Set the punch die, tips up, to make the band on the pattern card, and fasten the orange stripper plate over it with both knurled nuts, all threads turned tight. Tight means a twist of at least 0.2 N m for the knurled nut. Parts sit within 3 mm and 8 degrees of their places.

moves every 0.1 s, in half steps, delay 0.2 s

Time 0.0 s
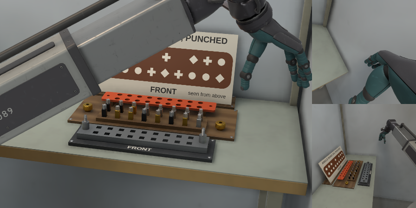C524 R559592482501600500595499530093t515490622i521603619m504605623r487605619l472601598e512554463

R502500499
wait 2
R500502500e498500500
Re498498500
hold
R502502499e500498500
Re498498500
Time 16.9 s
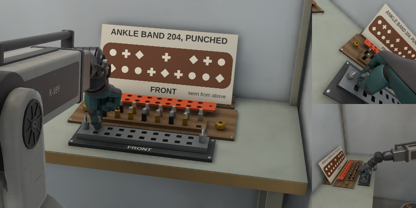C524 R468644539501600503523496597000t515534622i516563622m507532570r492529565l483531556e461591485

R502496499m500503510r500501506l500500506
R503492497m500502507r500501503l500500505
R501474496m500502507r499501503l500502506
R502450499l500501502
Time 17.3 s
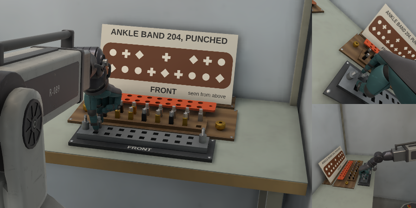C524 R468644539501600504523496597007t515528622i516567623m507534579r492530574l482531565e461591485

R504440524498500501500r500500501l500501502
R509444556496498501500
R510468583496496501500l500501502
R513496596498494501500
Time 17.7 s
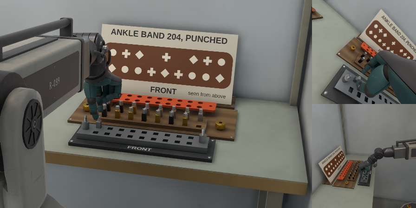C524 R468635540501600503523497597008t515528622i516567623m507536586r491531578l482532569e462583486

R512524577
R506546541
R503550513
R502542500
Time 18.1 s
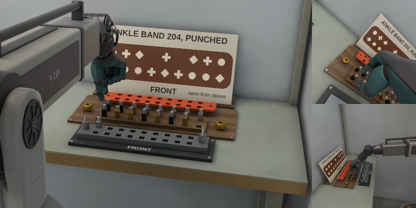C524 R470633558500600500520500598008t515528622i516567623m507536586r492531578l482532570e465581505

R502532499500500500500
R502528499
R502518500
R502508500
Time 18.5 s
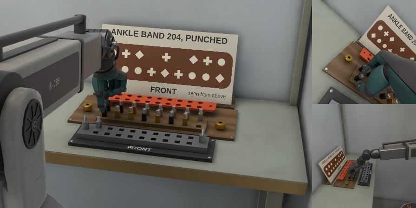C524 R470642560500600500520500598008t515528622i516567623m507536586r492531578l482532570e465589507

hold
hold
Ri500502500
Rt500503500i500498500
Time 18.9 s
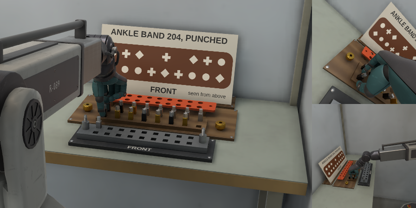C524 R470645560500600500520500598008t515528622i516567623m507536586r492531578l482532570e465591507

Rt500504500
Rt500504500
Rt500504500i500497499
Rt500503500i501495499
Rt500503500i500498500
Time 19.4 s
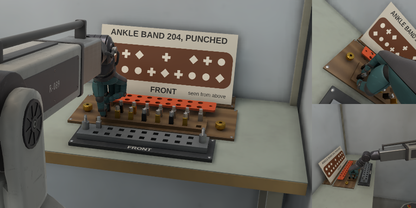C524 R470645560500600500520500598003t515532622i516565623m507536586r492531578l482532570e465591507

Rt500503500i500503500
Rt500503500i500502500
Rt499503501i500498500
Rt500503500i500499500
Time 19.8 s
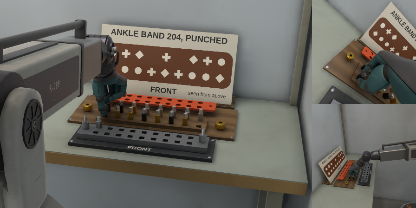C524 R470645560500600500520500598000t515536622i516564622m507536586r492531578l482532570e465591507

Rt500504500i500501500
Rt500501499
Rt500505498i500495499r500500499l501500500
Rt501509496i501490498m500498496r500499496l501499497
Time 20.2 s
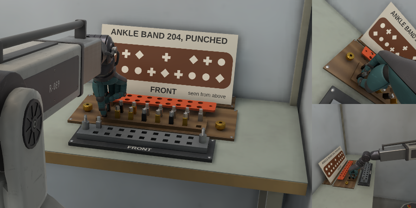C524 R470645560500600500520500598000t515538622i516564623m507536586r492531578l482532570e465591507

Rt501512495i502488497l502499496
Rm500498496r500499496l502499496
R502488500t501512495m500498496r500499496l502499496
R502474500t501512496m500498496r500499496l501499496
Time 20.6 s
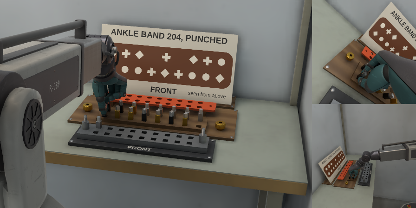C524 R470645560500600500520500598000t515539621i516562622m507535584r492530575l483531567e465591507

R502452499m500498496r500499496l501499496
R502430499m500499496r500499496l501499496
R509430473502502500500m500499496r500499496l501500497
R517446440m500499496r500499496
